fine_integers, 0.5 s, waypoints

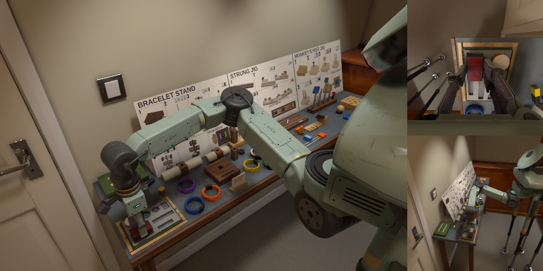R 637 245 872, -1 0 -100, 97 -23 -1, 35. Base. Camera 162 450 1474, 58 -61 -54, -74 -66 -5
63654,24494,87154,-24602,-19474,59,3511,0,0,0

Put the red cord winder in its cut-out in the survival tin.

63634,24486,86376,-24480,-19628,15,2547,-5,-3,0
